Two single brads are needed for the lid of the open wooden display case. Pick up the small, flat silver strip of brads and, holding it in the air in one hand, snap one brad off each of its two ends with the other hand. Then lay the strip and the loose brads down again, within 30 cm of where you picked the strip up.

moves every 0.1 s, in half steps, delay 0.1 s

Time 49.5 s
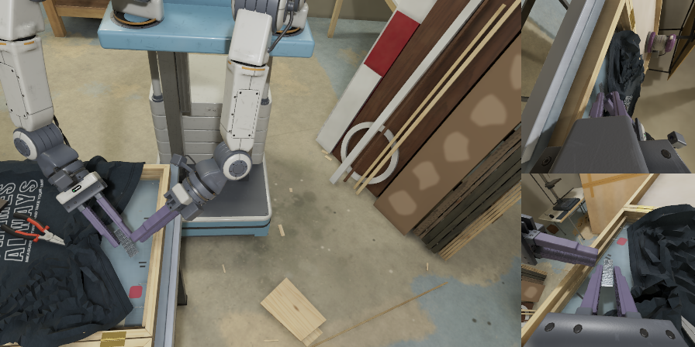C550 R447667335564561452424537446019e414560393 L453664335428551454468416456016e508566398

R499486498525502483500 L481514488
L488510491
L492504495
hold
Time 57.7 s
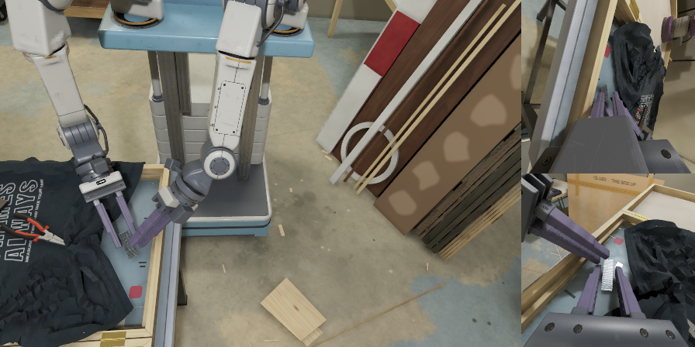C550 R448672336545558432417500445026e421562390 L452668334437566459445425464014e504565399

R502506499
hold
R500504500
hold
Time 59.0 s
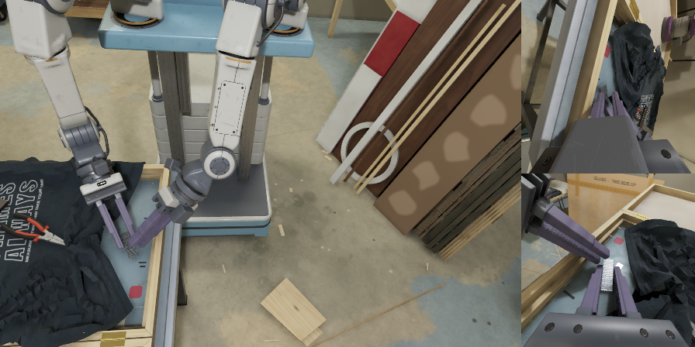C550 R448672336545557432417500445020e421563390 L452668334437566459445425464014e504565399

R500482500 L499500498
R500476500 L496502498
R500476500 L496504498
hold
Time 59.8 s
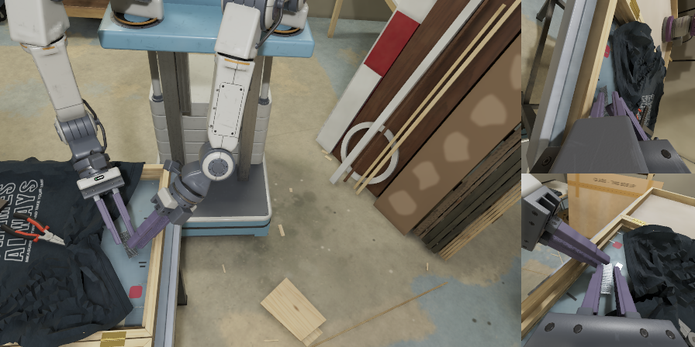C550 R448668336545558432416500445018e421559392 L452669334437566459445425464014e503566399

R500504500505500504508 L501498502
R498508501511500507500 L502498503
R498514501518500510500 L503496505
R498520504522500512500 L503496505
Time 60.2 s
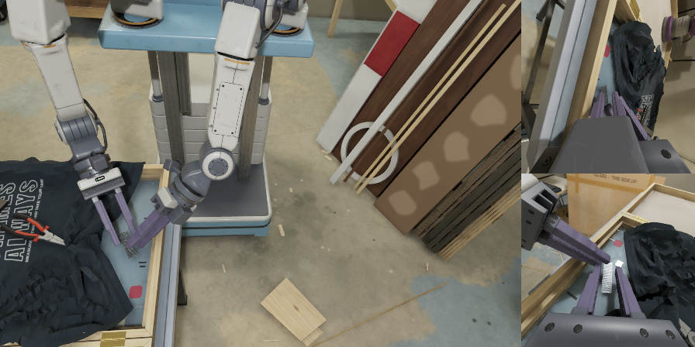C550 R448669336543561434417500445026e422558392 L452669334437566459445425464014e503566399

R499520503519500512500
R501516502512500509500
R501512502
hold
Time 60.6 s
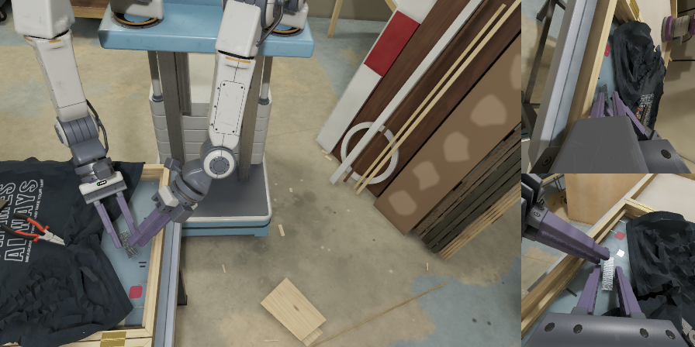C550 R448672337540570440417500445026e425556392 L452668335437566459445425464014e504565399

hold
hold
R500502500501500502492
hold
hold
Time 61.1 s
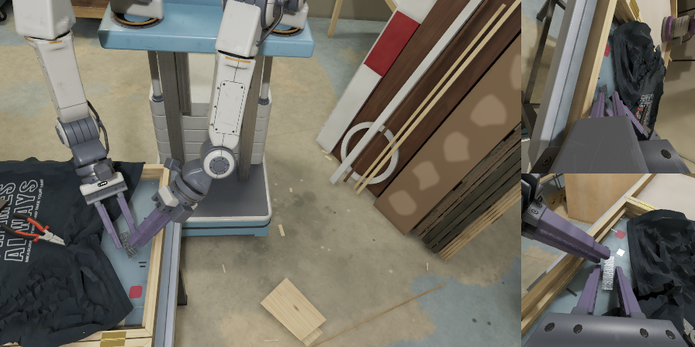C550 R448673337539570441417500445025e425556392 L452668335437566459445425464014e504565399

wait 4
R500500500
R500498500
R500496500
R500492500
R500486500
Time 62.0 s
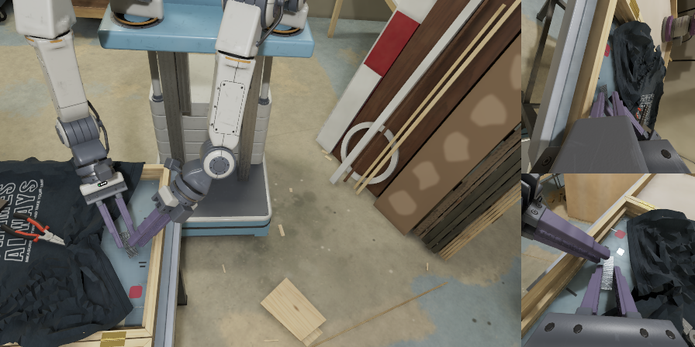C550 R448672337539571441417500445020e425556392 L452668335437566459445425464014e504565399

R500482500
R500480500 L499502498
R500482500 L496504498
R500488500 L492508495
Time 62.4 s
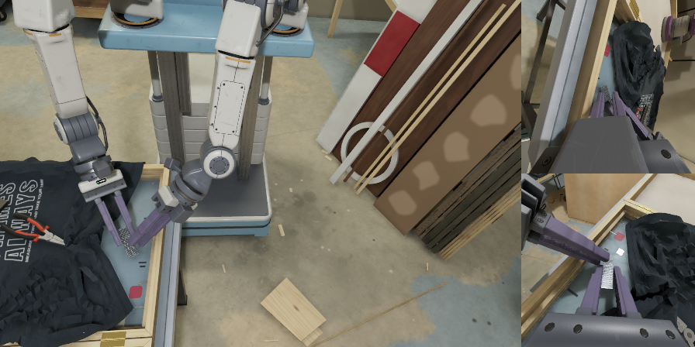C550 R448670337539571441417500445020e425554393 L452668335437566459445425464014e504565399

R500492500 L490510495
L492508495
hold
hold
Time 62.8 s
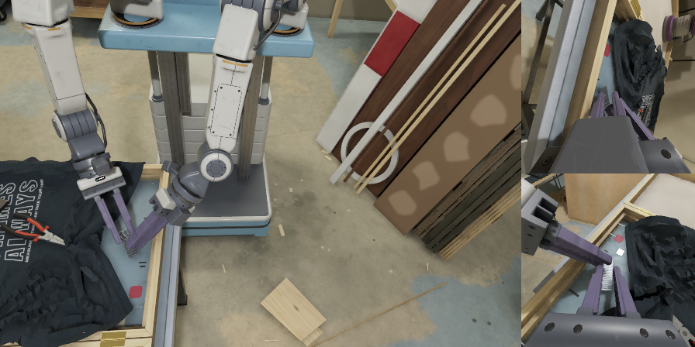C550 R448668337539571441417500445018e425552394 L451670334437566459445425464014e503567399

hold
R498500501504500502508 L504496502
R498500501508500505500 L507494503
R499500503514500508500 L511488507
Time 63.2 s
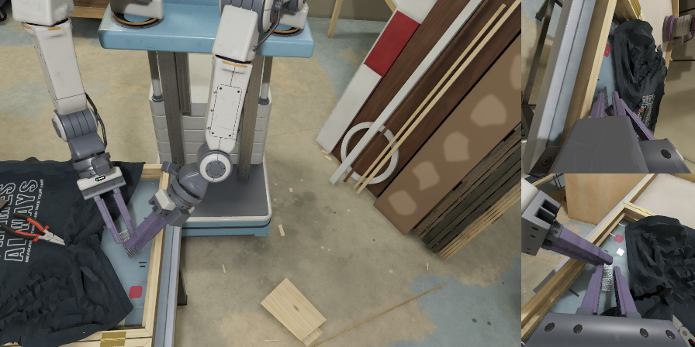C550 R448668337538571441417500445027e425552394 L451670334437566459445425464014e503567399

R499502506519500512500 L513484510
R499504506524500516500 L516480514
R498504504528500518500 L517478516
R498504504528500518500 L519480516
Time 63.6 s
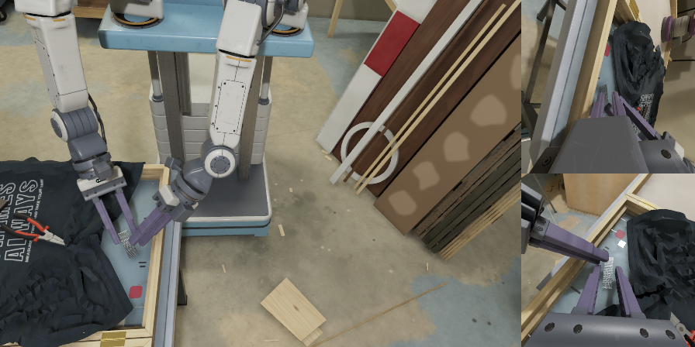C550 R448669338534579449417500445026e428549395 L453667335437566459445424464014e504564400

R496504505527500517500 L519478516
R496504505523502514500 L519478516
R495504503520502514500 L518478517
R497504502517500513500 L516482514
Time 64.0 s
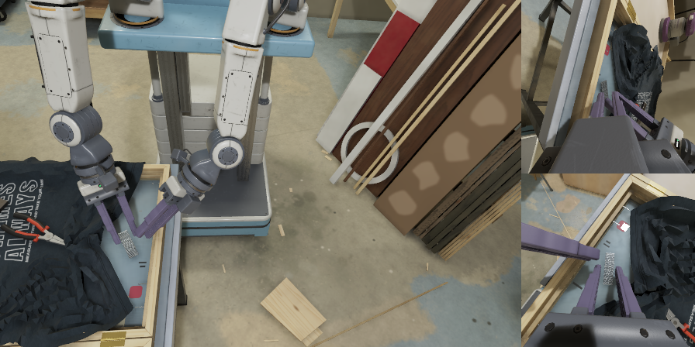C550 R447669338526589462417501445026e432548396 L456664338437566459445425464014e506559401

R498504501515500512500 L512486512
R500506500515500509500 L507492507
R500506500516500511500
R498506501519500512500
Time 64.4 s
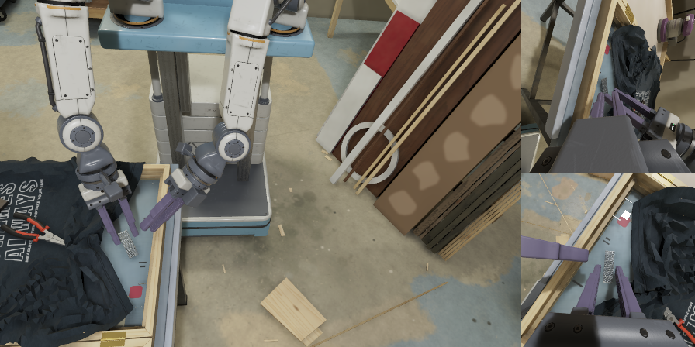C550 R447670338520594471417500445026e434548396 L458661340437566459445425464014e507556402

R498506501521500515500
R498508501524502516500
R497510499525502518500
R497510499525502518500
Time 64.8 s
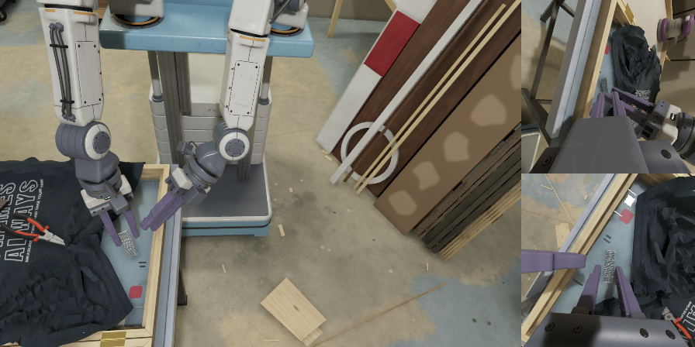C550 R447671338513598482417501445026e437551394 L458661340437566459445425464014e508556402

R496510500522500517500
R496508500518500515500
R498508501513500510500
R500506500
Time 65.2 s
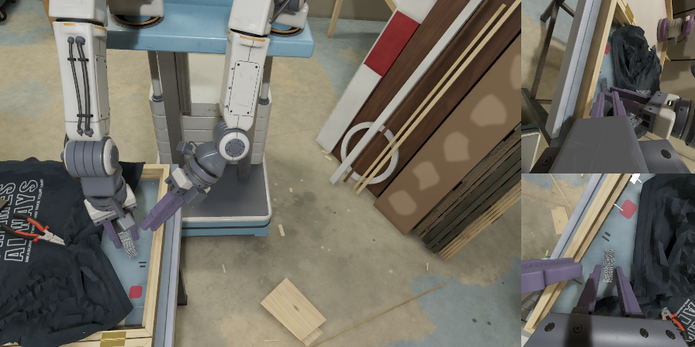C550 R447673338503600496417500445026e440556392 L458661340437566459445425464014e508556402

R500506500504500502500
R500504500
hold
hold
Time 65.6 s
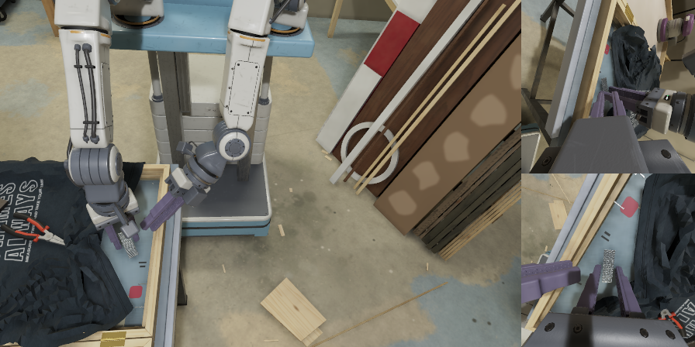C550 R447674338500600499417500445026e441559391 L458661340437566459445425464014e508556402

hold
R500500500500500500492
hold
hold
hold
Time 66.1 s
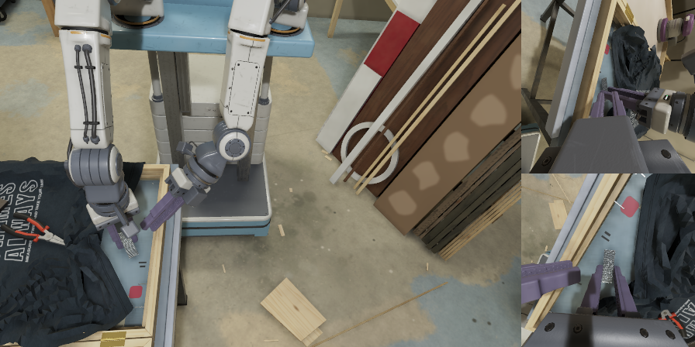C550 R447674338500600499417500445020e441559391 L458661340437566459445425464014e508556402

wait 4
R501500502499500498500
R500500500496500498500
R500500500492500495500
R500500500491500494500
R500500500488500491500
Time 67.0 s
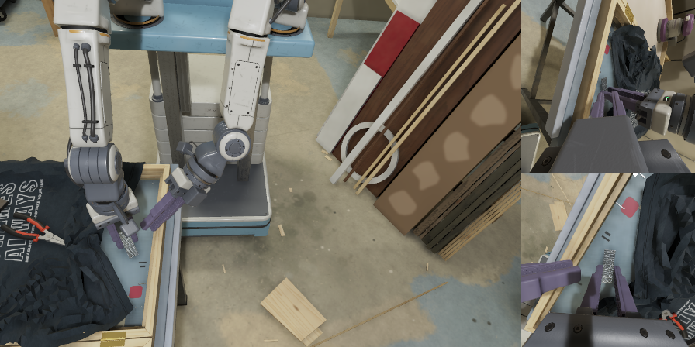C550 R447674338502600497417500445020e441558391 L458661340437566459445425464014e508556402

R500498500487500490500
R501498502484500489500
R501498502481500488500
R500498500481500488500
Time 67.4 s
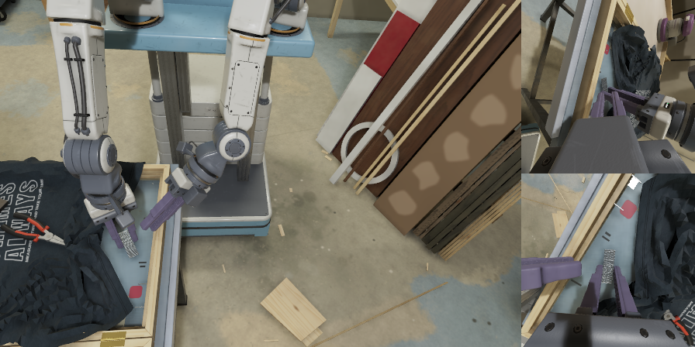C550 R447674338507599490417500445020e439555393 L458661340437566459445425464014e508556402

R500498500481500488500
R499498498484500489500
R500498500484500489500
R498498501485500491500
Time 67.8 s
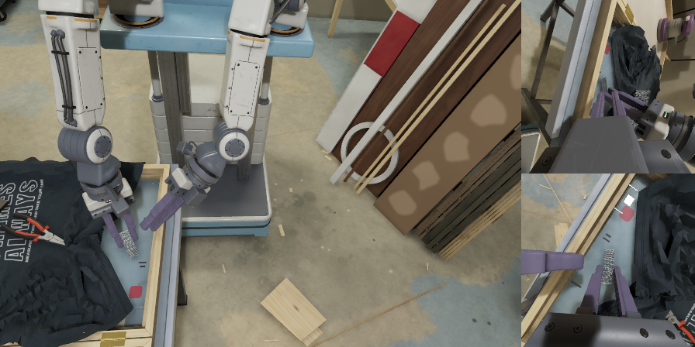C550 R447673338514597479417500445020e436552394 L458661340437566459445425464014e508556402

R498498501486500492500
R498498501489500493500
R500498500489500493500
R500498500488500491500
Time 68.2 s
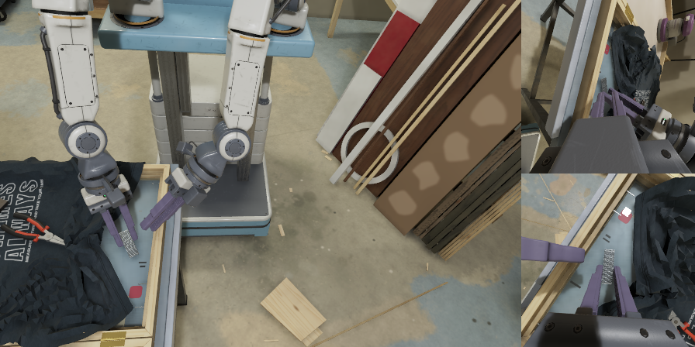C550 R447673339519594471417500445020e434550395 L458661340437566459445425464014e508556402

R500500500487500490500
R500500500485500491500
R500498500484500489500
R500498500482500490500
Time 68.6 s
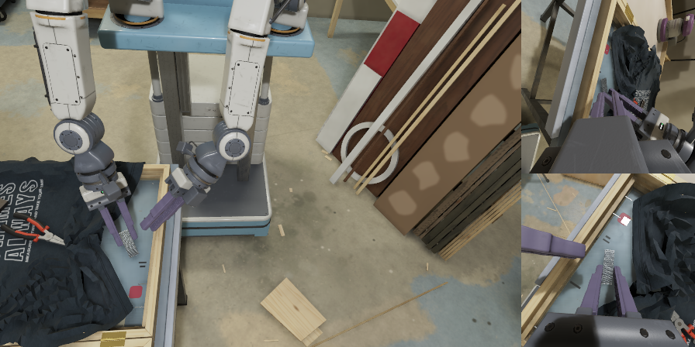C550 R447673339524590464416501445020e432550395 L458661340437566459445425464014e508556402

R497498499478500488500
R497500499478500488500
R497500499481500488500
R497500499485500491500
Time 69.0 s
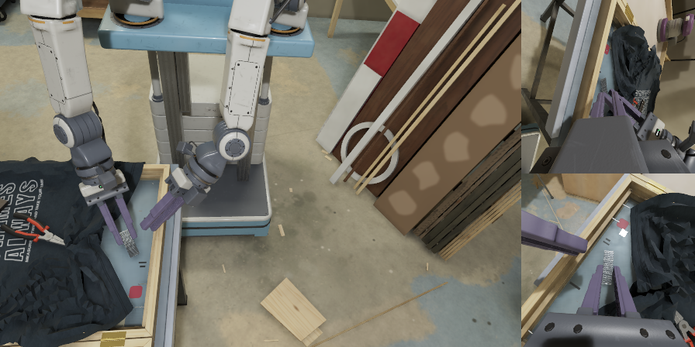C550 R447673339531583454417500445019e429551394 L458661340437566459445425464014e508556402

hold
hold
hold
hold
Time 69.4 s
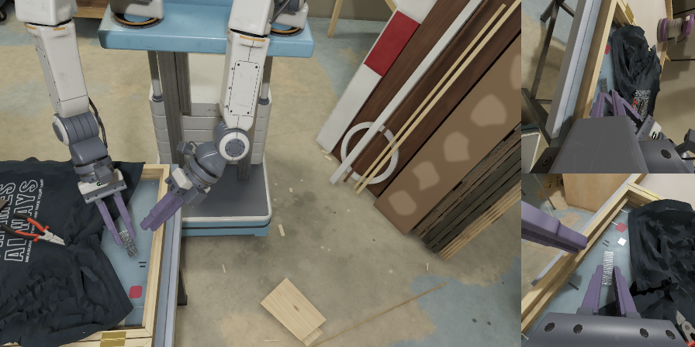C550 R446672339534579449417500445018e427552394 L458661340437566459445425464014e508556402

R502498499504500502507 L499502498500500500503
R503496498505500504500 L495504496
R507496496505500504500 L491506494
R507498493 L490508492
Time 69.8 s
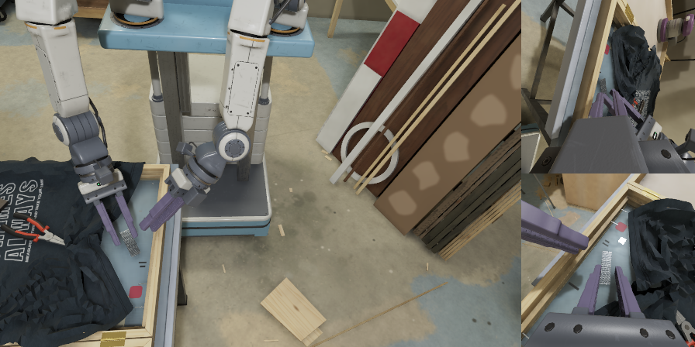C550 R447672339533580450416500445025e427552394 L458661340437566459445425464017e507556402

R506500491 L489510490
R505504492 L489510490
L488510491
R502504499 L487510490
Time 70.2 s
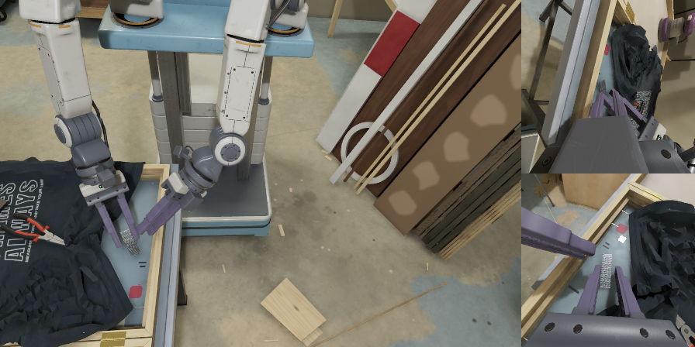C550 R448672337532581451417500445025e429552394 L456663339437566459445425464017e506558401

L487512490
R500504500500500500494 L488512488
R500502500 L488510488
L489508490
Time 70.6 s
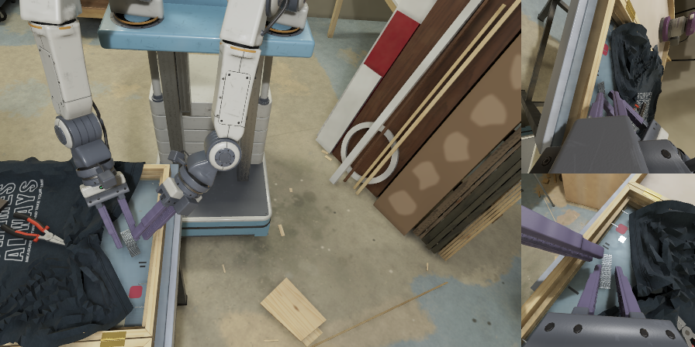C550 R448673337533581451417500445020e429552394 L454665337437566459445425464017e505561400

L490508492
L493506493
hold
hold
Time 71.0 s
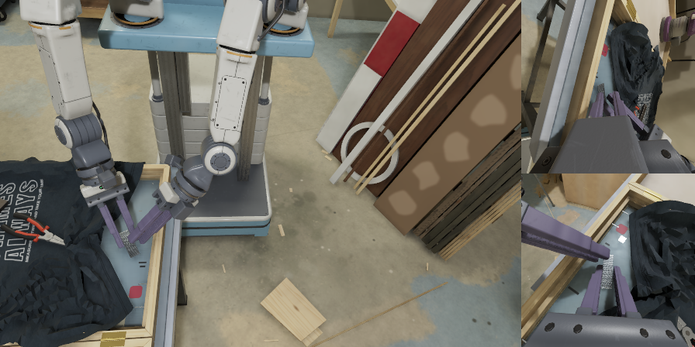C550 R448673337533581451417500445019e429552394 L452666335437566459445425464017e504563400

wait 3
R500500500
R500498500
hold
R500496500
L500500500
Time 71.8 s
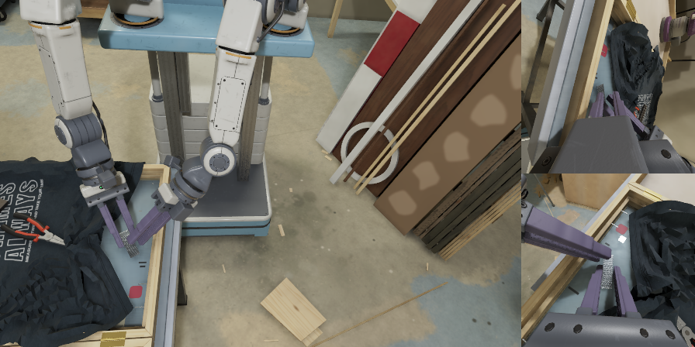C550 R448672337532581451416500445019e429552394 L452666335437566459445425464017e504563400

R500496500
hold
hold
hold
R501500502495500496505 L500502500
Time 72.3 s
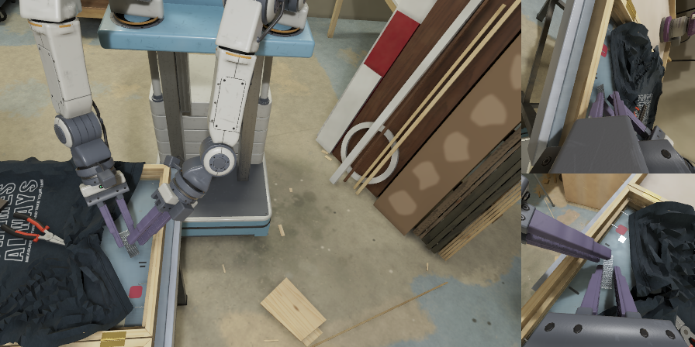C550 R448672337532581451416500445019e429552394 L452666335437566459445425464017e504563400

R502498499488500491500 L500506500
R502500499483500487500 L500508500
R501500497481500488500 L500510500
R501502497485500491500 L499512498
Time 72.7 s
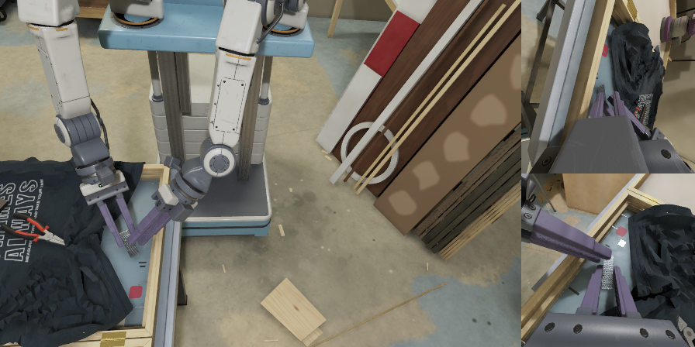C550 R448672337536577447417500445019e427553393 L452667335437566459445425464017e504564400

R499504498490500495500 L499512498
L499510498
R500504500 L500510500
hold
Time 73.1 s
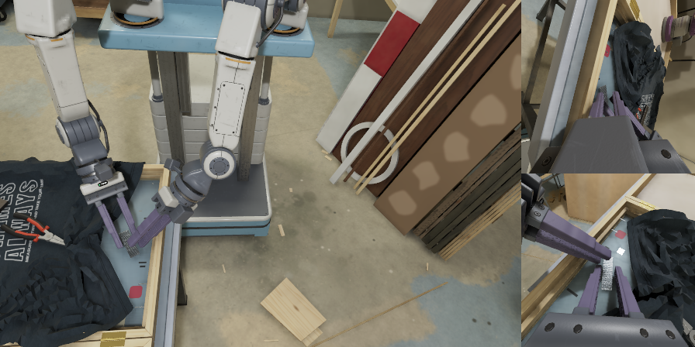C550 R448672337539571441417500445024e425556392 L452669335437566459445424464016e504565399

hold
hold
R502502499500500500497
R500502500500500500496
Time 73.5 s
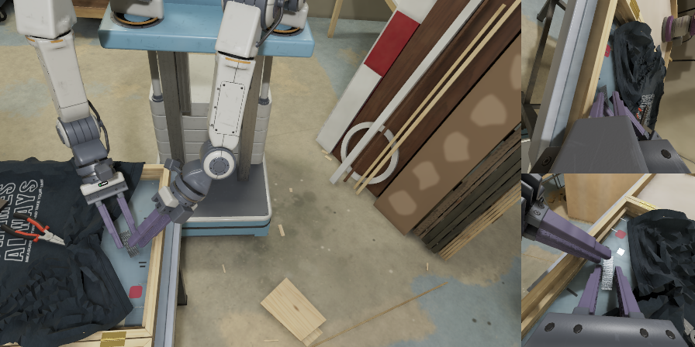C550 R448673337539571441417500445024e425556392 L452669335437566459445425464015e504565399

hold
R500502500500500500497
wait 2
R500502500500500500496
R500502500500500500509
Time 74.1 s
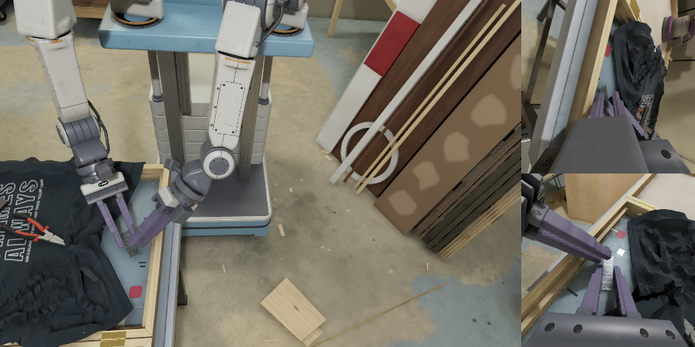C550 R448673337539571441417500445019e425556392 L452669335437566459445425464015e504565399

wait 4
R499502498500500500507 L500502500
L500498500502500499504
L497498499506500491500
L497500499510500487500
L496500498509500488500
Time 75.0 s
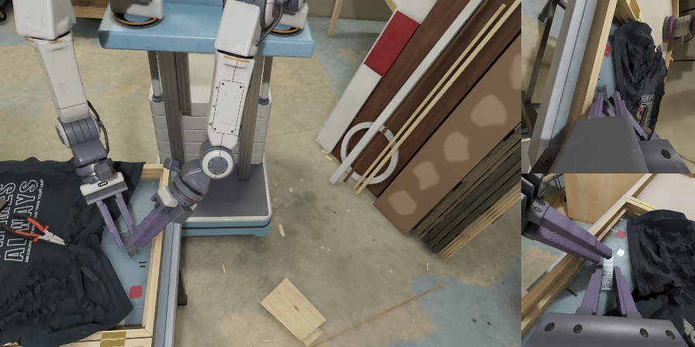C550 R448673337539570441417500445020e425556392 L452669335438567460444426463019e503565400

L498500497
hold
hold
hold
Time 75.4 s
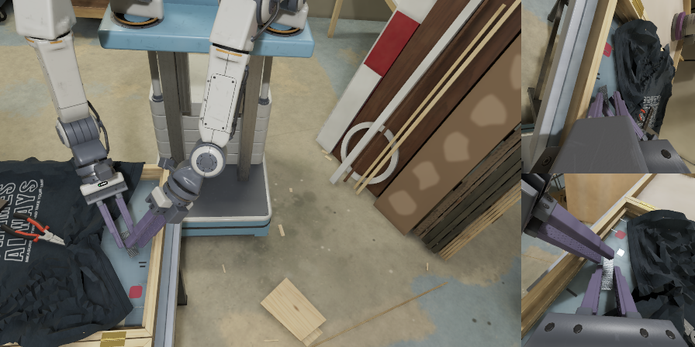C550 R448673337539570441417500445019e425556392 L452669334442572462440431460019e502564400

R500500500501500502509
hold
hold
hold
hold
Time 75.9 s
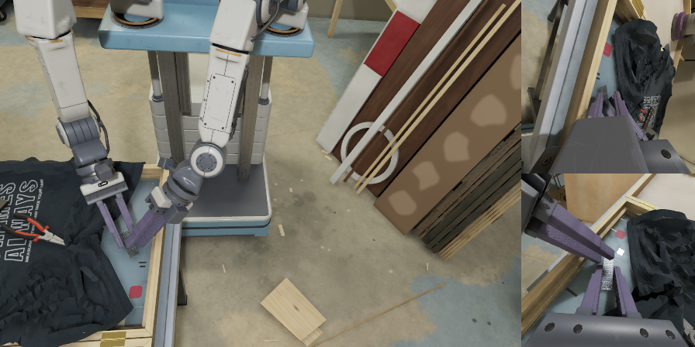C550 R448673337539571441417500445020e425556392 L451669334442572462440431460019e502564400

hold
R500498500
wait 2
R500498500
hold
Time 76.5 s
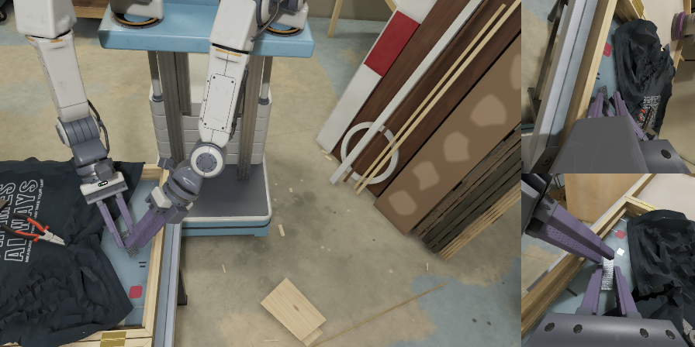C550 R448672337539571441417500445020e425556392 L451669334442572462440431460019e502564400

R500496500
hold
hold
R500498500
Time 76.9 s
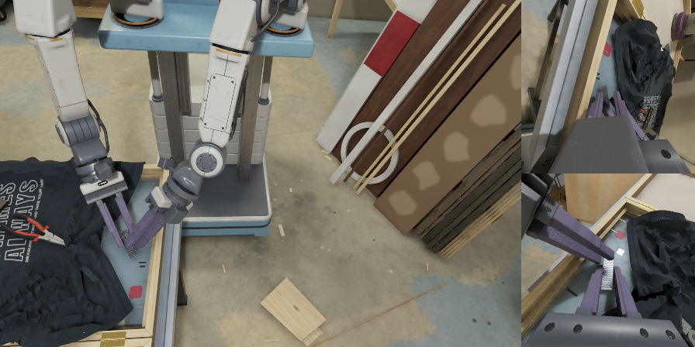C550 R448672337539571441417500445020e425556392 L451669334442572462440431460019e502564400

hold
R500498500
R500498500
hold
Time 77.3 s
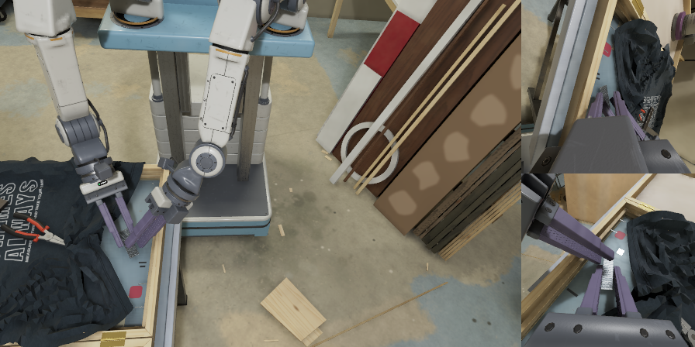C550 R448672337539571441417500445020e425555392 L451669334442572462440431460019e502564400

R500498500
R500498500
hold
R500498500
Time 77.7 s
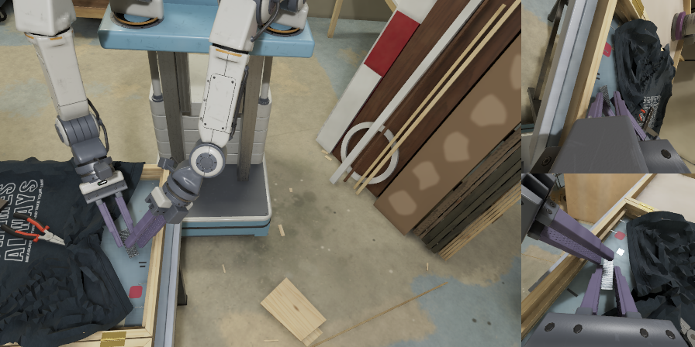C550 R448671337539571441417500445020e425555393 L451669334442572462440431460019e502564400

R500498500
hold
R500498500
R500496500
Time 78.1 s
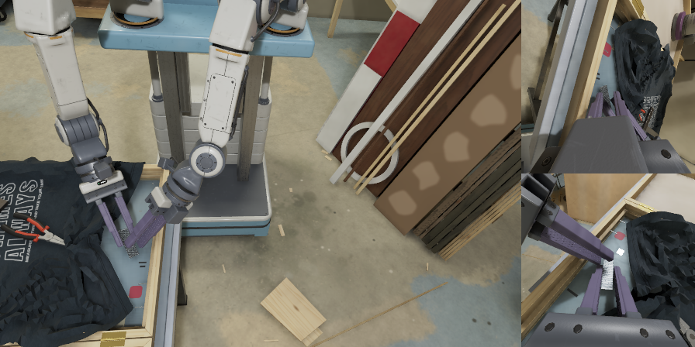C550 R448671337539571441417500445020e425555393 L451669334442572462440431460019e502564400

hold
hold
hold
R501498502
hold
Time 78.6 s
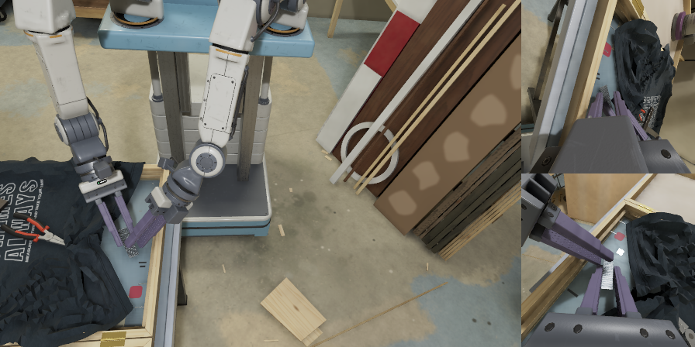C550 R448671337539571441417500445020e425555393 L451669334442572462440431460019e502564400

hold
R500498500
hold
R500498500
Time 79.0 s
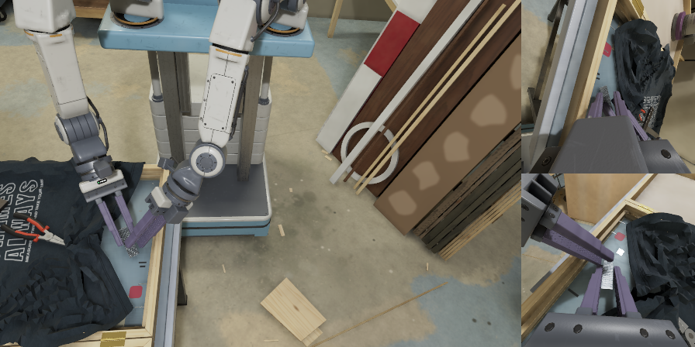C550 R448670337539571441417500445020e425554393 L451669334442572462440431460019e502564400

R500498500
hold
R500498500
R500498500
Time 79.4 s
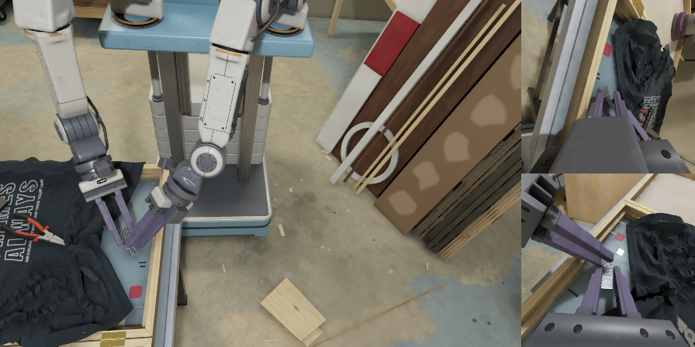C550 R448670337539571441417500445020e425554393 L451669334442572462440431460019e502564400

hold
R500498500
R500498500
hold
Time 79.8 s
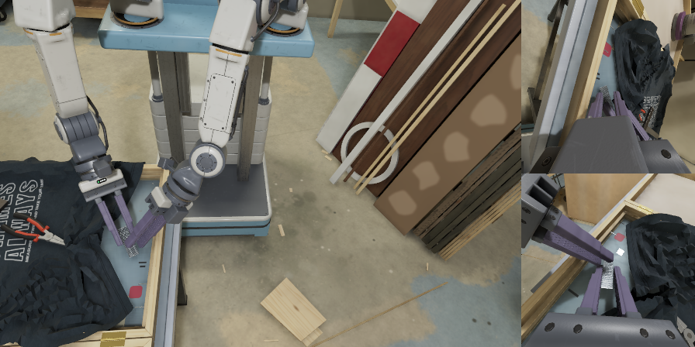C550 R448670337539571441417500445020e425554393 L451669334442572462440431460019e502564400

R500498500
hold
hold
L502500499
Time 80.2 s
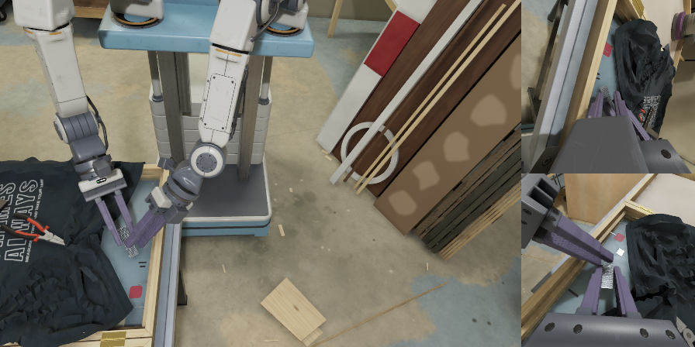C550 R448670337539571441417500445020e425554393 L451669334442572462440431460019e502564400

R500502500 L503500498
R500504500
R500506500
R500508500
R500508500500500500509
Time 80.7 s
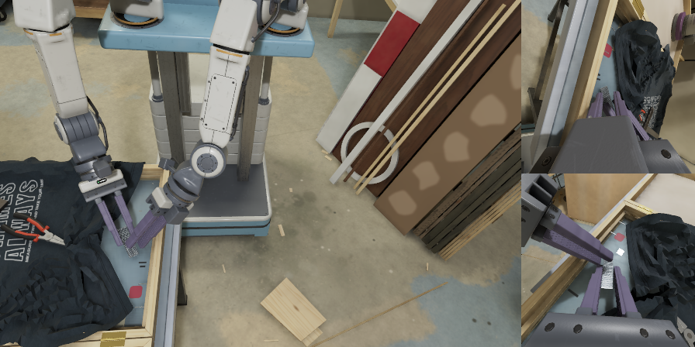C550 R448670337539571441417500445019e425554393 L452669334442572462440431460019e502564400

R500508500
R500506500
R500506500500502500497
R500504500500502500496
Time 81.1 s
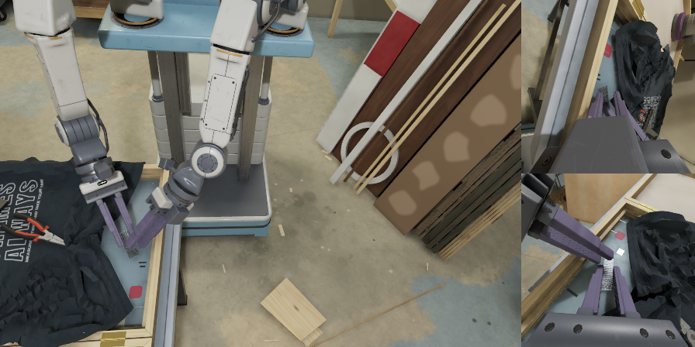C550 R448672337539571441417500445018e425555393 L452669334442572462440431460019e502564400

R501504502
R501502502500500500497
hold
R500500500500500500497
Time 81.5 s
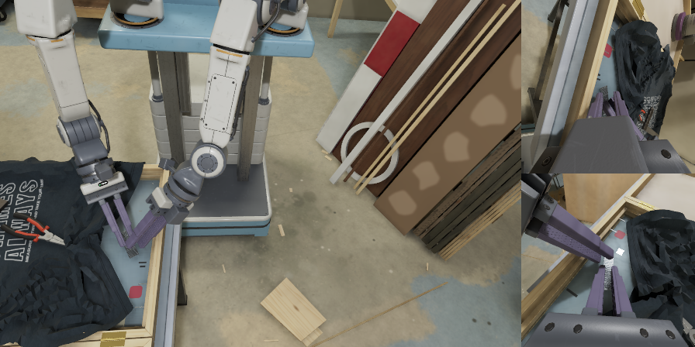C550 R448672337538571441416500446011e426556392 L452669334442572462440431460019e502564400

hold
R500500500500500500519
R500498500
R500498500499500498500
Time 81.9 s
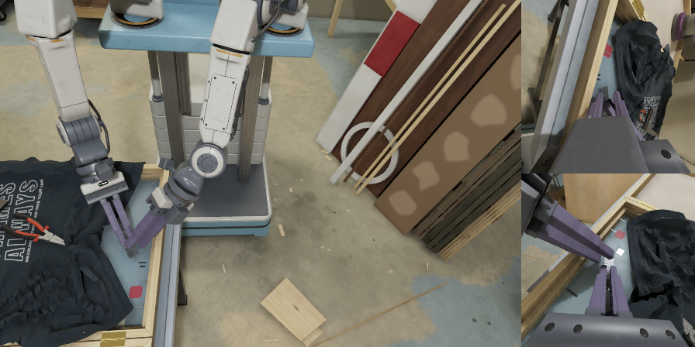C550 R448672337538571441416500445017e426556392 L452669334442572462440431460019e502564400

R501496497495500496500 L499500498
R501498497492500495500 L496502498
R501500497492500495500
R501502497
